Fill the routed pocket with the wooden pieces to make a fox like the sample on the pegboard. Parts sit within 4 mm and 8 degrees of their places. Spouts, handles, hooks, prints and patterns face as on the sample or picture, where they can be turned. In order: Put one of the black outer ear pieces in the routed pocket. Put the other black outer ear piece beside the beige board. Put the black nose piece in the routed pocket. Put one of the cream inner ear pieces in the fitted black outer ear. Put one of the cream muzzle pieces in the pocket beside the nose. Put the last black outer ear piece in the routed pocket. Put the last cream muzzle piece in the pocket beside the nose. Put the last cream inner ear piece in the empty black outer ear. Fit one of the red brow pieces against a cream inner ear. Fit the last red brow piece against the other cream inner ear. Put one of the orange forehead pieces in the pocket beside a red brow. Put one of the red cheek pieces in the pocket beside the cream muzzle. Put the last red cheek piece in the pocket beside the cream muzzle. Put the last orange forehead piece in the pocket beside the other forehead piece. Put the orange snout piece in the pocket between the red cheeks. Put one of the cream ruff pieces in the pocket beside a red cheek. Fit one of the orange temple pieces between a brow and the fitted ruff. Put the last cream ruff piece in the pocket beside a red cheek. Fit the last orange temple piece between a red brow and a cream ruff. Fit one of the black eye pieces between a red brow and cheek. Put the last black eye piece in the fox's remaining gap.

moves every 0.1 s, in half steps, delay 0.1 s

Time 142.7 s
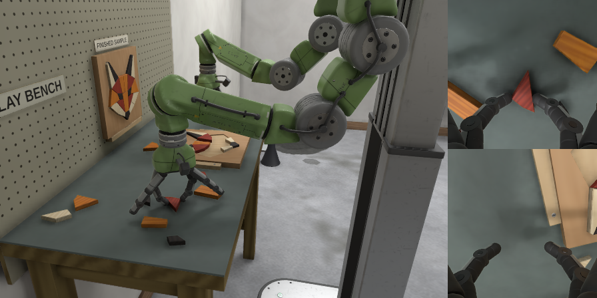C524 R486596560500600500454500411126t518401632i518606626m482538647r482462646e552552525 L473608422500600500408500462126t518601631i518396627m482479647r482521647e549555416

Lt500501499
hold
L502492500
L502482500
L503468503500496500500
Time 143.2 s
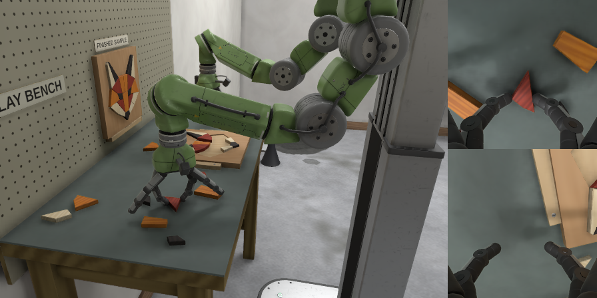C524 R486596560500600500454500411126t518401632i518606626m482538647r482462646e552552525 L473608422500600500408500462126t518603629i518396627m482479647r482521647e549555416

L504456509500494500500
L514454536500480500500
L527460576500458500500
L537470611500440500500
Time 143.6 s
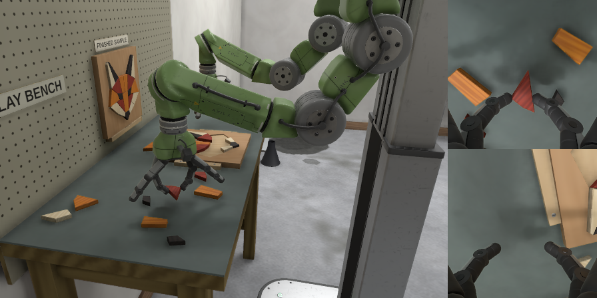C524 R486596560500600500454500411126t518401632i518606626m482538647r482462646e552552525 L474600425500600500410499456126t518603629i518395627m482479647r482521647e549554417

L543482630502430500500
L545490635502426500500
L542496634502426500500
L542500630504428499500
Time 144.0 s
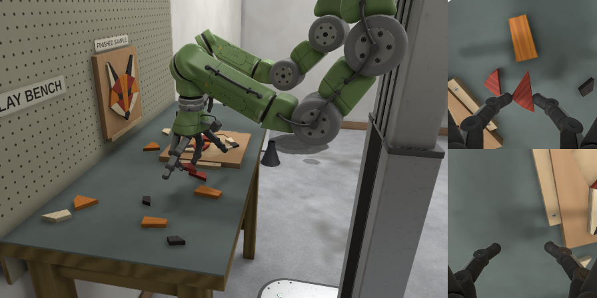C524 R486596560500600500454500411126t518401632i518606626m482538647r482462646e552552525 L482595450499600499440499420126t518603629i518395627m482479647r482521647e549555418

L543502628504428499500
L543502630503428497500
L543502630502430498500
L542504622502434500500
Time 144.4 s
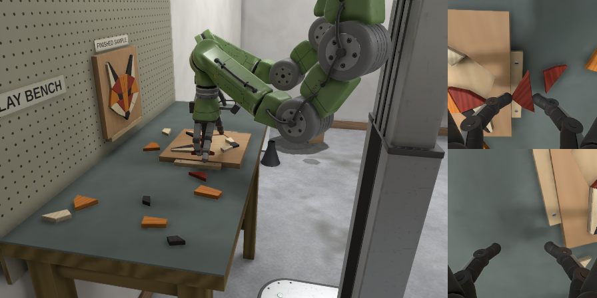C524 R486596560500600500454500411126t518401632i518606626m482538647r482462646e552552525 L490596477500600499486499401126t518603629i518395627m482479647r482521647e543557426

L537504611502440502500
L530504588504450499500
L522502561504464499500
L511502532502480500500
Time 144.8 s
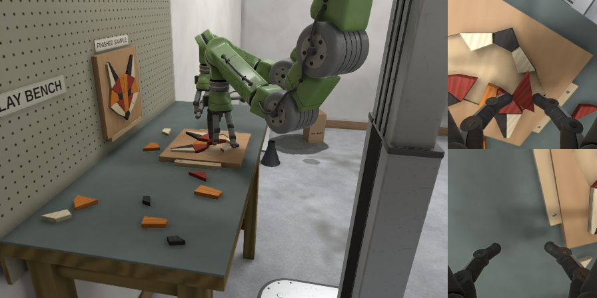C524 R486596560500600500454500411126t518401632i518606626m482538647r482462646e552552525 L497597499500600499528499404126t518603629i518395627m482479647r482521647e539556438

L505500513
L502500500502498500500
hold
L502498498
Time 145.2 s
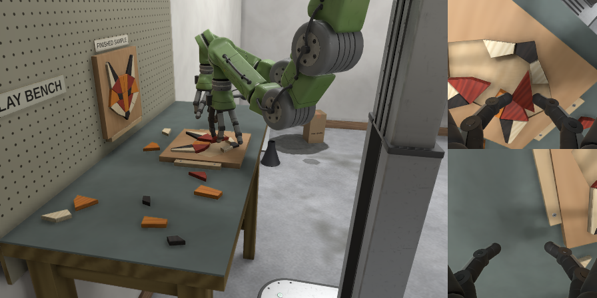C524 R486596560500600500454500411126t518401632i518606626m482538647r482462646e552552525 L499597504500600499537499407126t518603629i518395627m482479647r482521647e538556441

L502504500
L502514498
L502520498
L502522498
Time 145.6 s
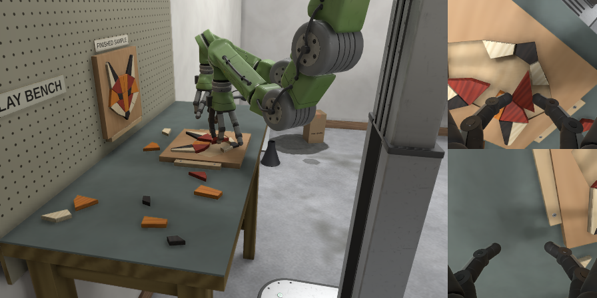C524 R486596560500600500454500411126t518401632i518606626m482538647r482462646e552552525 L499599504500600500537500407126t518603629i518395627m482479647r482521647e538556441

L502520498
L502518498
L501514496
L501508496
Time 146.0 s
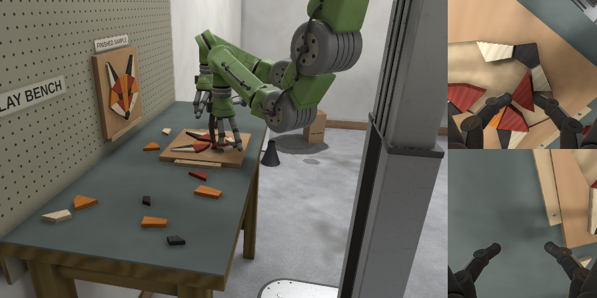C524 R486596560500600500454500411126t518401632i518606626m482538647r482462646e552552525 L499603504500600500537500407126t518603629i518395627m482479647r482521647e539557440

L505504493
hold
L505498495
hold
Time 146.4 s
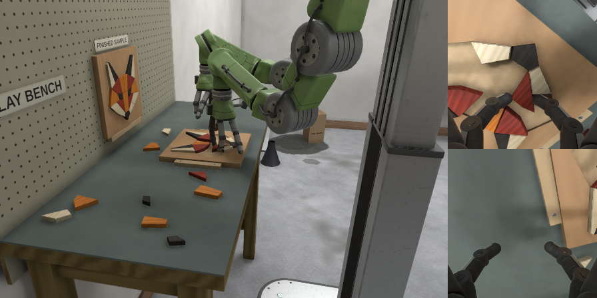C524 R486596560500600500454500411126t518401632i518606626m482538647r482462646e552552525 L499605503500600500537500407126t518603629i518395627m482479647r482521647e539557439

L502498498
hold
hold
hold
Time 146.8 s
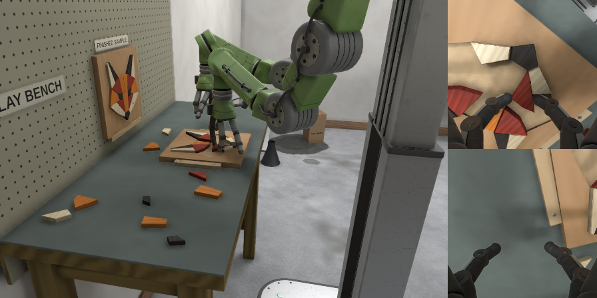C524 R486596560500600500454500411126t518401632i518606626m482538647r482462646e552552525 L499604503500600500537500407126t518603629i518395627m482479647r482521647e539558439

Lm500496500r500504500
hold
Lm500497499
Lm500496500r500503500
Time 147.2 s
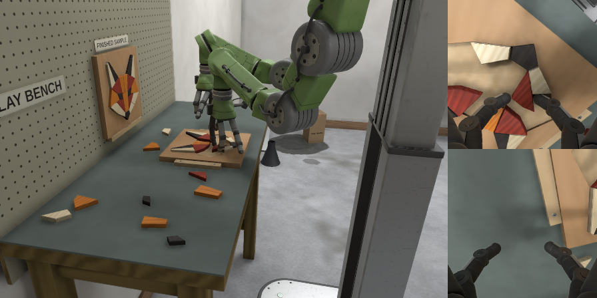C524 R486596560500600500454500411126t518401632i518606626m482538647r482462646e552552525 L499604503500600500537500407126t518603629i518395627m482476647r482524647e539558439

hold
Lm500498500
hold
hold
Lr500500499
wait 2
Rt500499498i500498501 L502492498t500499501i500501501
R501498496 L501482496
R501498479t500500499i500499501 L498472490500502500500
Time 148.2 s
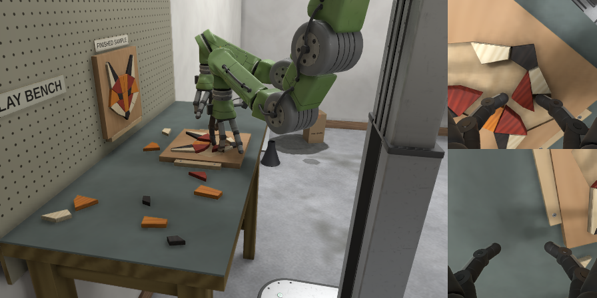C524 R486596560500600500454500411126t518401631i518605627m482538647r482462646e552552525 L499604503500600500537500407126t518602629i518396627m482474647r482526646e539557439

R502498456 L493468477500510500500
R506500425t500501501 L483470442500530500500
R506500400 L471474408500550500500
R507502377 L461482380500564500500
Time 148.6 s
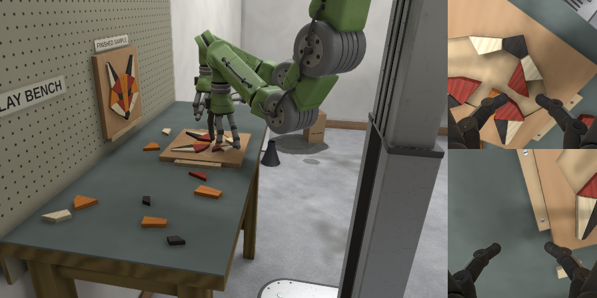C524 R486596552500600500454500411126t518401631i518604627m482538647r482462646e554553522 L497598498500600500528500404126t518602630i518396628m482474647r482526646e539557437

R505502366 L456490368500570500500
R506504361 L456496368498570500500
R506502361 L457498374498568500500
R506502361 L458500378498568500500
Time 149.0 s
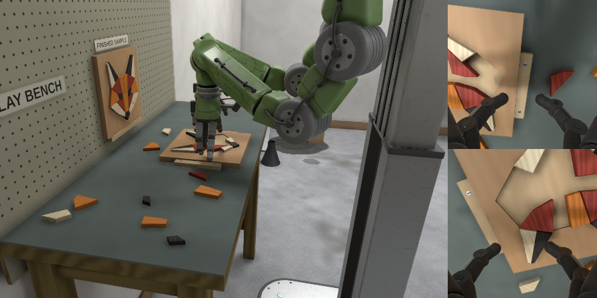C524 R487597526500600501454501411126t518402631i518604628m482538647r482462646e560555515 L489595473500600501482501402126t518602630i518396628m482474647r482526646e544557425

R506504363 L456500379498568502500
R506502363 L458502376497568503500
R506502361 L457504374497568503500
R505502359 L457504374498568500500
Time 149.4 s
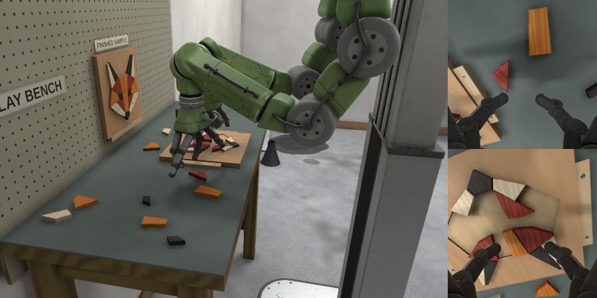C524 R488597498500600501454501411126t518402631i518604628m482538647r482462646e561557510 L480595448500600501438501421126t518602630i518396628m482474647r482526646e548555419

R506502363 L458504376498568500500
R505502376 L458506376498568500500
R505500392 L458508378497568503500
R502500420 L463506389497562503500
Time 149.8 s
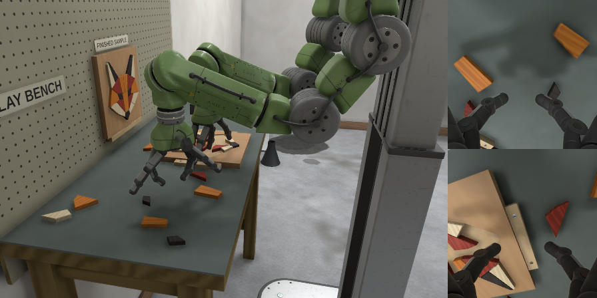C524 R489598471500600501454501411126t518402631i518604628m482538647r482462646e556556503 L471597423501600501409501459126t518602630i518396628m482474647r482526646e545552417

R503498448 L466504405498552502500
R503498477 L476504430498538500500
R503498493 L484502454498526502500
L495500477497514503500
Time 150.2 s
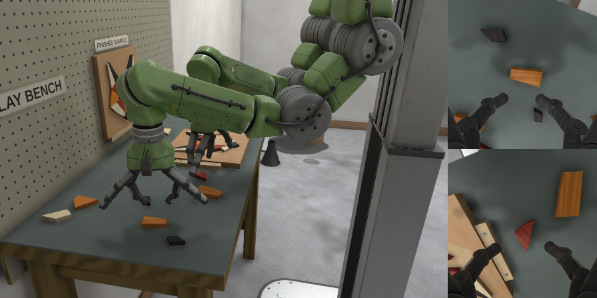C524 R490598458500600501454501411126t518402631i518604628m482538647r482462646e553556498 L464598403501600501400501495126t518602630i518396628m482474647r482526646e538550414

hold
L502498502498500500500
hold
hold
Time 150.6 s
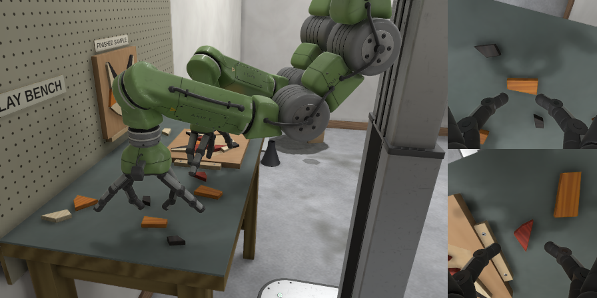C524 R490598458500600500454500411126t518402631i518604628m482538647r482462646e553556498 L463598400500600500400500501126t518602630i518396628m482474647r482526646e538550413

hold
hold
R501500504 L503498503
hold
hold
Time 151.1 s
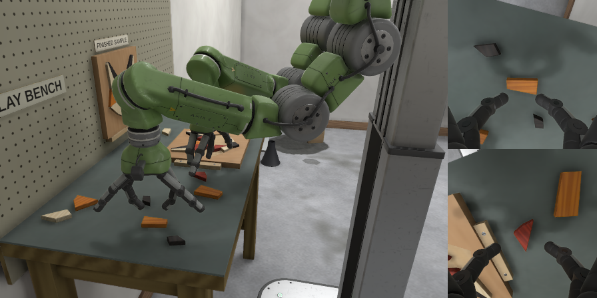C524 R489598458500600500454500411126t518402631i518604628m482538647r482462646e553556498 L463598400500600500400500501126t518602630i518396628m482474647r482526646e538550413

hold
R502514502t500502502
R502530502
R504540501
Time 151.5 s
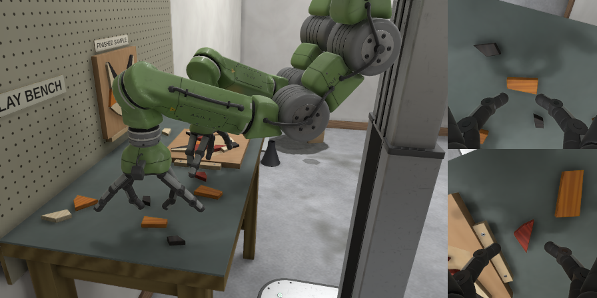C524 R490600458500600500454500411126t518402632i518604628m482538647r482462646e553556498 L463598400500600500400500501126t518602630i518396628m482474647r482526646e538550413

R502538502
R502530502
R502516502
R502506502
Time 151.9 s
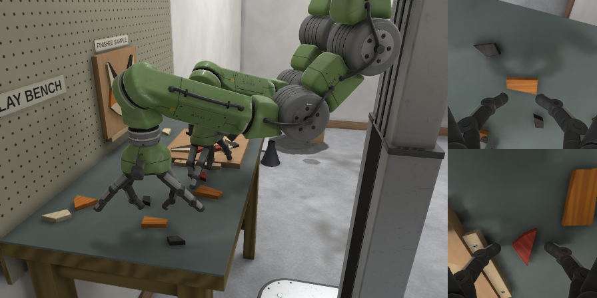C524 R490608458500600500454500411126t518403633i518604628m482538647r482462646e554557499 L463598400500600500400500501126t518602630i518396628m482474647r482526646e538550413

hold
R502500502t500502502
Rt500505504
Rt500506505
hold
Rt500503503
Rt500501501
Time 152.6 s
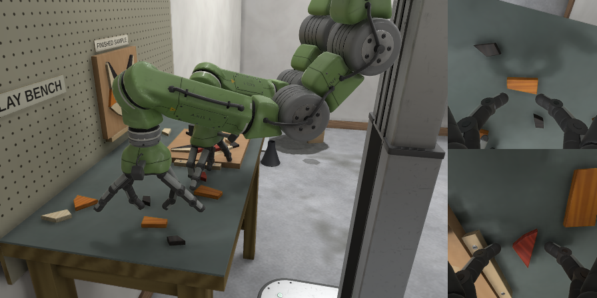C524 R490608459500600501454501411126t518405635i518604628m482538647r482462646e554557499 L463598400500600500400500501126t518602630i518396628m482474647r482526646e538550413

R504500499t500498498
Rt500493494
Rt500491492
Rt500493494
Rt500498498
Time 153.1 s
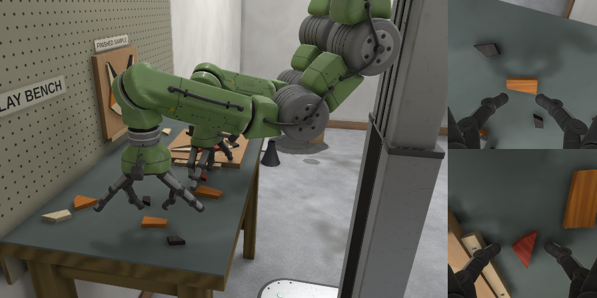C524 R490608458500600500454500411126t518398630i518604628m482538647r482462646e554557499 L463598400500600500400500501126t518602630i518396628m482474647r482526646e538550413

Rt500501501m500494500r500504501
Rm500495500
Rt500502501m500495500 L502500502
Rt500501501m500495500r500505500
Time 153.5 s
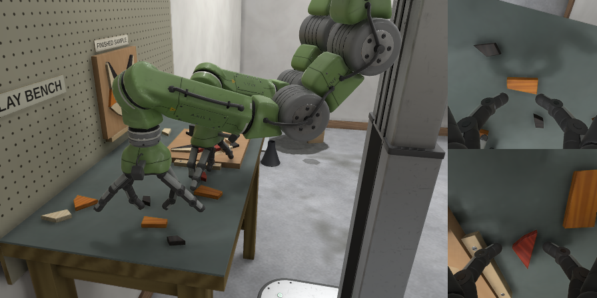C524 R490608458500600500454500411126t518397628i518604628m482534647r482464647e554558499 L463598400500600500400500501126t518602630i518396628m482474647r482526646e538550413

Rt500501501m500495500r500505500
Rt500501501m500495500r500505500
Rt500501500m500495500r500505500
Rt500500499m500495500r500505500
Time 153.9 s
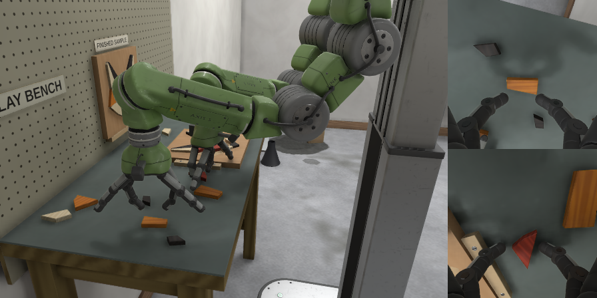C524 R490608458500600500454500411126t518398629i518604628m482529647r482470647e554558499 L463598400500600500400500501126t518602630i518396628m482474647r482526646e538550413

R502500502t500501500m500495500r500505500
Rt500502502m500495500r500505500
Rm500495500r500505500
Rt500503503m500495500r500505500
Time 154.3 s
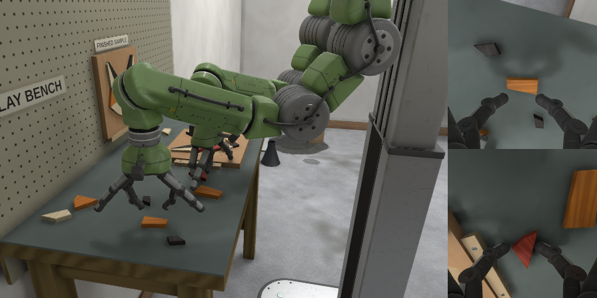C524 R490608458500600500454500411126t518399630i518604628m482523647r482475647e554558499 L463598400500600500400500501126t518602630i518396628m482474647r482526646e538550413

Rt500502502r500505500
Rt500501501m500495499r500506499
Rt500502502m500493498r500507498
Rt500503503r500507498
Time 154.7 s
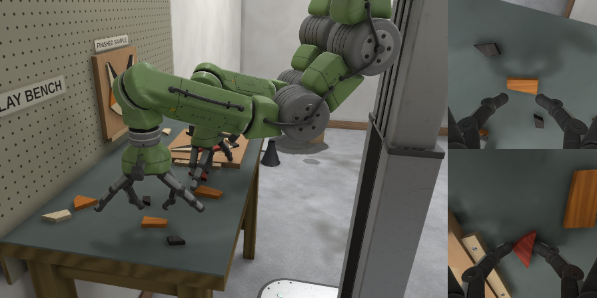C524 R490608458500600500454500411126t518401632i518604628m482521648r482478648e554558499 L463598400500600500400500501126t518602630i518396628m482474647r482526646e538550413

Rt500504504
Rr500507498
Rt500499499
hold
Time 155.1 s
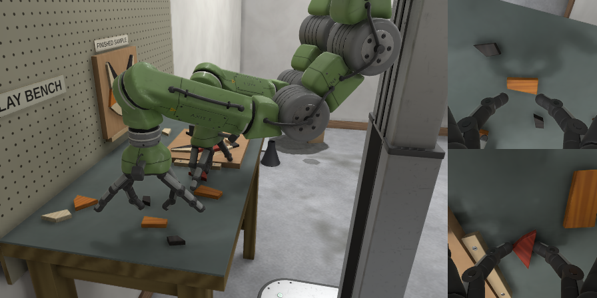C524 R490608458500600500454500411126t518402634i518604628m482521648r482479647e554557499 L463598400500600500400500501126t518602630i518396628m482474647r482526646e538550413

hold
Rt500492493m500495499r500506499
Rm500493498r500507498
hold
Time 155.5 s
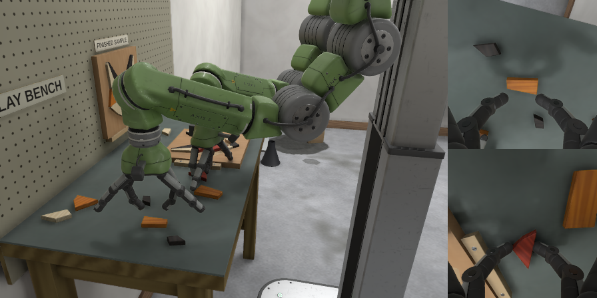C524 R490608458500600500454500411126t518397629i518604628m482521648r482479648e554558499 L463598400500600500400500501126t518602630i518396628m482474647r482526646e538550413

Rt500499499
Rt500501501
R502496502
R502486502
R500474502
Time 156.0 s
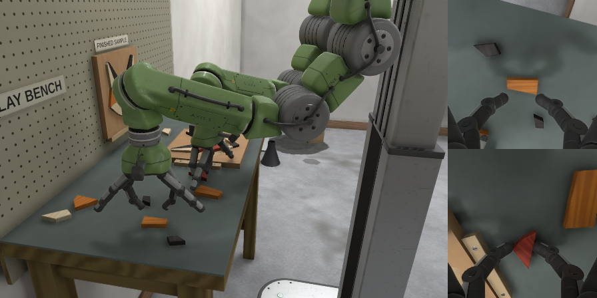C524 R490608458500600500454500411126t518395627i518604628m482521648r482479647e554558499 L463598400500600500400500501126t518602630i518396628m482474647r482526646e538550413

R502462508500490500500
R504454520500476500500
R505456542500448500500
R505464560500422500500
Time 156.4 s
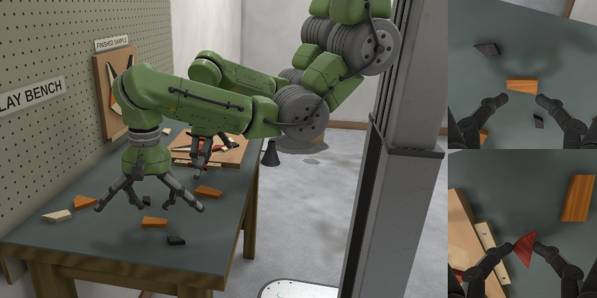C524 R490600461500600500464500407126t518395627i518604628m482521648r482479647e554557499 L463598400500600500400500501126t518602630i518396628m482474647r482526646e538550413

R507478578502400500500
R509486584502390500500
R509494586502386500500
R509498584502388500500
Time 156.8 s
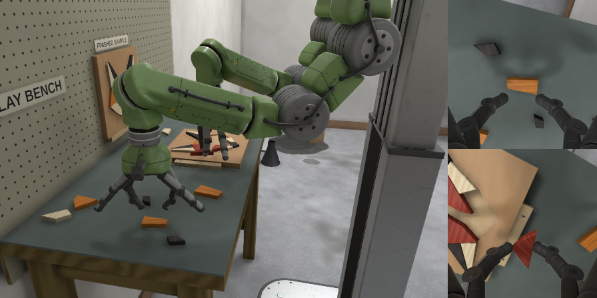C524 R491595476500600499534500406126t518395627i518604628m482521648r482479647e559555505 L463598400500600500400500501126t518602630i518396628m482474647r482526646e538550413

R509500584502388500500
R508500582502390500500
R508502582500390500500
R508502582500390502500
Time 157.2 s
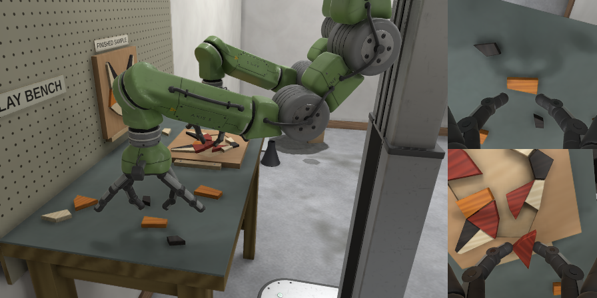C524 R492595493500600499590499457126t518395627i518604628m482521648r482479647e564553510 L463598400500600500400500501126t518602630i518396628m482474647r482526646e538550413

R508504582502388502500
R508504580502390502500
R508506574502400500500
R508506564502414500500
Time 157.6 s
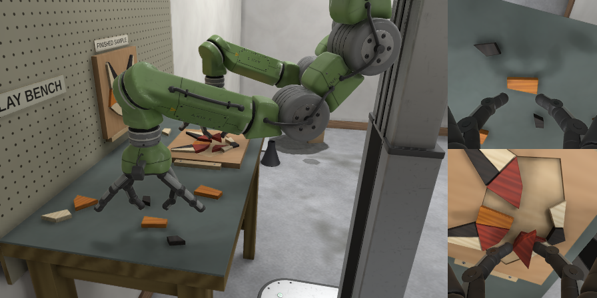C524 R494596510500600499594500533126t518395627i518604628m482521648r482479647e569550512 L463598400500600500400500501126t518602630i518396628m482474647r482526646e538550413

R505504548502436502500
R503502532500458502500
R504500516500478500500
hold
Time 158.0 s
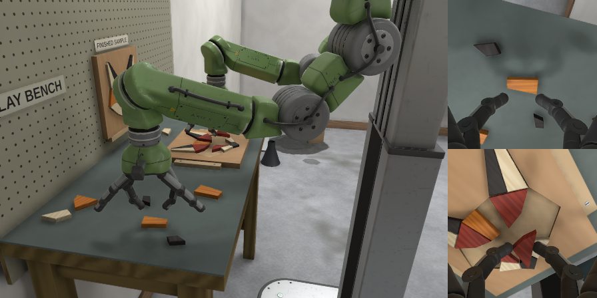C524 R495598519500600500573500568126t518395627i518604628m482521648r482479647e570548513 L463598400500600500400500501126t518602630i518396628m482474647r482526646e538550413

hold
R502500500
Lm500489500r500510500
Lm500488500r500512500
Lm500488500r500512500
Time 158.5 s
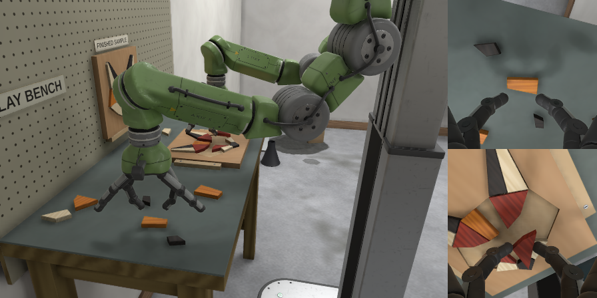C524 R494597519500600500572500569126t518395627i518604628m482521648r482479647e570548513 L463598400500600500400500501126t518602630i518396628m482472647r482527646e538550413

Lm500492500r500509500
Lr500505500
hold
Lt500499500
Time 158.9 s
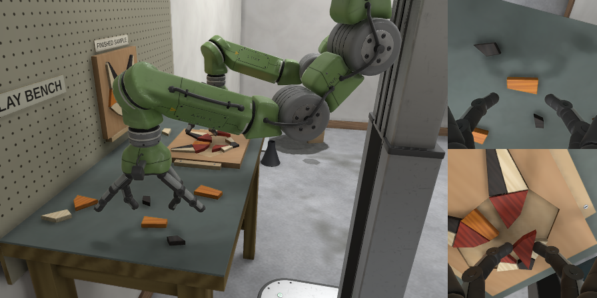C524 R494597519500600500572500569126t518395627i518604628m482521648r482479647e570548513 L463598400500600500400500501126t518602630i518396628m482460647r482540647e538550413

hold
Lt500499500
Lt500498501
Lt500499501
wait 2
R502508500500502500500e502496500 Lt500498502i500499499e500502500
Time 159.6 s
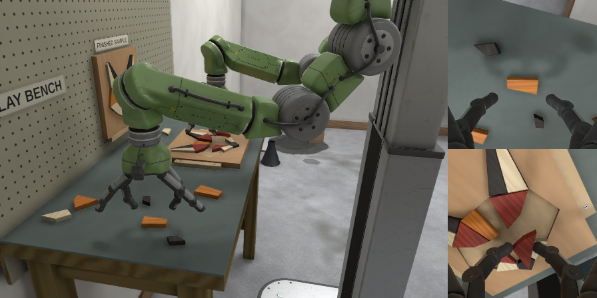C524 R494597519500600500572500569126t518395627i518604628m482521648r482479647e570548513 L463598400500600500400500501126t518599631i518396628m482459647r482541646e538550413

R500518500 Lt500499501
R502522500
R502522500 L502502502
R502520500 L502514502
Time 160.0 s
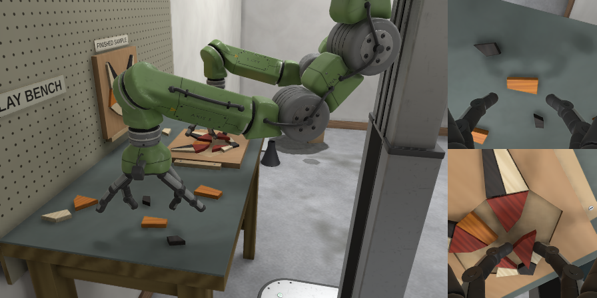C524 R494601519500600500573500568126t518395627i518604628m482521648r482479647e570548513 L463598400500600500400500501126t518598632i518396627m482459647r482541646e538550413

R502518500 L500528500
R502510502500500502500 L500538500
R505504503 L502538500
R507500503 L504530501
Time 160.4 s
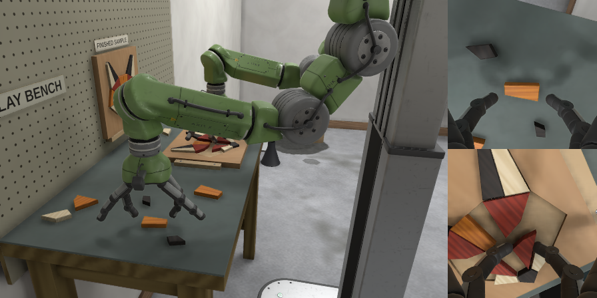C524 R494604519500600500573500568126t518395627i518604628m482521648r482479647e571549513 L463605400500600500400500501126t518598632i518395627m482459647r482541646e538552413

R507500503 L502518502
hold
hold
hold
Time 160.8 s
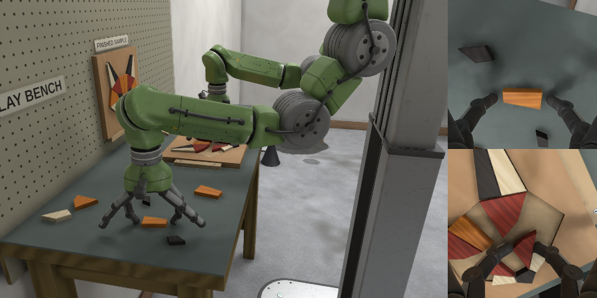C524 R495604520500600500573500568126t518395627i518604628m482521648r482479647e572549513 L463608401500600500400500501126t518598632i518395627m482459647r482541646e539553414

Rt500501501m500504500r500496500
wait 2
Rm500503500r500497500
hold
Rm500501499r500499499
